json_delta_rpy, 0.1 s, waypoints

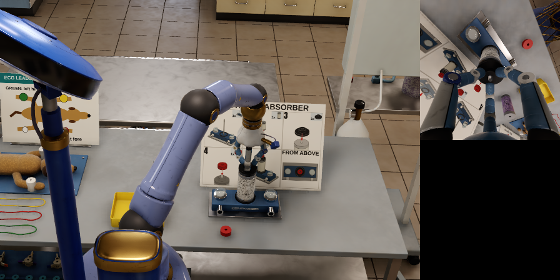R 470 -297 186, 0 0 -100, -36 93 0, 23, tips 0 -19 146, 17 10 146, -18 10 146. Base. Camera -1065 -146 1391, 81 -1 -59, 1 -100 3

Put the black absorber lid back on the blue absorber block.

{"arm": {"position": {"x": 0.2, "y": -0.2, "z": -12.0}, "grip": 0.06, "thumb": {"thumb_x": 0.0, "thumb_y": 15.6, "thumb_z": -7.4}, "index": {"index_x": -19.9, "index_y": -11.4, "index_z": -11.9}, "middle": {"middle_x": 20.0, "middle_y": -11.5, "middle_z": -11.2}}, "base": {"forward": -0.4, "left": 0.1, "turn_left": 0.0}}
